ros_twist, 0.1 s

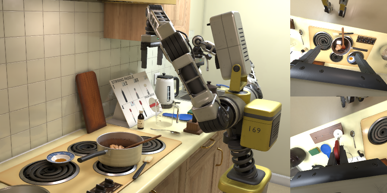R 408 -384 307, 0 0 -100, 4 100 0, 8. L 368 142 453, 0 0 -100, 0 100 0, 110. Base. Camera -375 1341 673, 52 -81 -25, -83 -55 4

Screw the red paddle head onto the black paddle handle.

right_twist: {linear: {x: -0.019, y: 0.004, z: -0.007}, angular: {x: 0.00, y: 0.00, z: 0.00}}
right_gripper: {position: 0.000}
left_twist: {linear: {x: 0.000, y: 0.000, z: 0.000}, angular: {x: 0.00, y: 0.00, z: 0.00}}
left_gripper: {position: 0.110}
cmd_vel: {linear: {x: 0.000, y: 0.000}, angular: {z: 0.00}}
